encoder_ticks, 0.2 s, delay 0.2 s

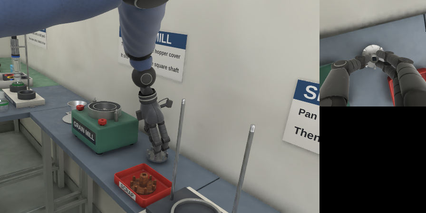R joints 115 35 -125 103 -64 0 -99, 844 -238 54, 25 -7 -96, -26 -97 0, 12, tips 0 -17 174, 15 18 176, -15 17 176. Torso joints 555. Base. Camera 280 -866 482, 63 71 -31, 76 -64 9
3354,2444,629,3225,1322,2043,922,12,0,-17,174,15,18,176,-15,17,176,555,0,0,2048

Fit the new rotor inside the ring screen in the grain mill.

3358,2445,631,3226,1318,2047,921,0,0,8,160,15,-4,167,-15,-3,167,555,0,0,2048
